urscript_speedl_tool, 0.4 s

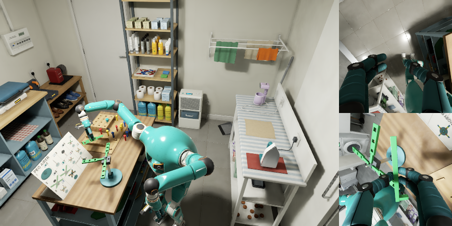R -603 1093 1215, 32 83 -46, -46 56 69, 5, tips 0 -11 145, 12 11 147, -12 11 147. L -94 1060 595, -1 100 0, -75 0 66, 39, tips 0 28 145, 12 -27 146, -12 -27 146. Base. Camera 2201, -1 58 81, 100 2 0

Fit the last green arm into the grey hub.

speedl(in_tool([0.022, -0.020, 0.014, 0.00, -0.04, -0.06]), a=5) # right
rq_move(255) # right
set_thumb([0.000, -0.003, 0.002]) # right
set_index([0.000, 0.000, 0.000]) # right
set_middle([0.000, 0.000, 0.000]) # right
speedl(in_tool([0.000, 0.000, 0.000, 0.00, 0.00, 0.00]), a=5) # left
rq_move(177) # left
set_thumb([0.000, 0.000, 0.000]) # left
set_index([0.000, 0.000, 0.000]) # left
set_middle([0.000, 0.000, 0.000]) # left
set_base([-0.002, 0.000, -0.050])
